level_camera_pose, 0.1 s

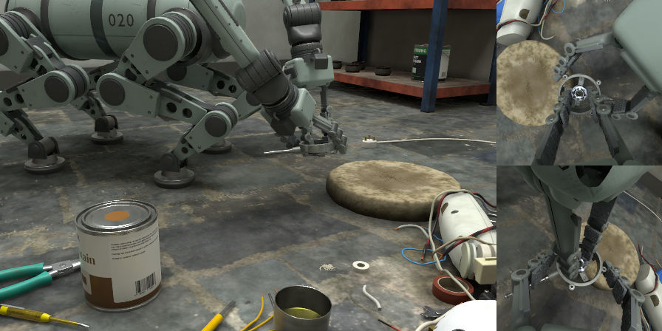R 144 247 898, 52 67 53, 80 -16 -58, 90. L 142 234 903, 15 96 -23, -92 5 -38, 30. Camera 361, 0 31 95, 100 -1 0
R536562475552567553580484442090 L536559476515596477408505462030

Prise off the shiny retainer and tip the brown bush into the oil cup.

R536562474552567553580484442081 L535555476515596477408505462000
